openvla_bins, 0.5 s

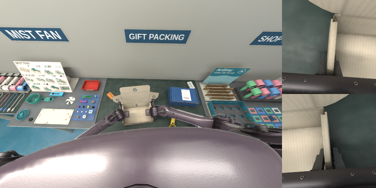R 88 163 842, -3 21 98, 99 -10 5, 18. L -151 186 835, -3 22 98, 99 -9 6, 8. Base. Head -6 60. Camera 1638, 0 -49 -87

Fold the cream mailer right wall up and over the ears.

128 136 141 130 128 128 22 128 128 128 128 128 128 0 128 128 128 128 128
